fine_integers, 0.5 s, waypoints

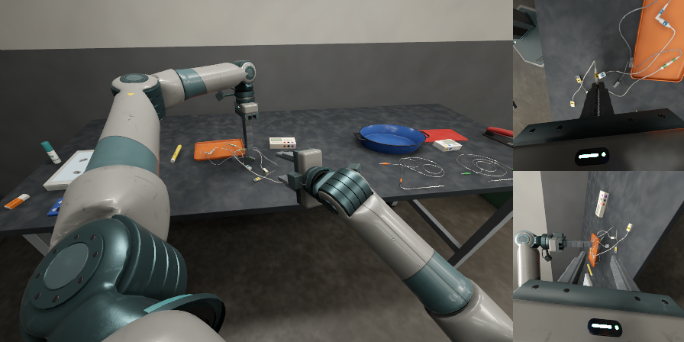R 500 407 1012, 31 86 -41, -16 -37 -91, 60. L 559 634 953, -6 -16 -98, 34 93 -17, 5. Camera 112 70 1389, 52 60 -61, 76 -65 0
50013,40664,101247,-19601,3741,-2096,6010,55921,63378,95336,-5382,-30552,2682,508

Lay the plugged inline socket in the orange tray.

47951,36941,101085,-19623,3729,-2068,6010,54966,78137,91156,-5488,-31076,36,0
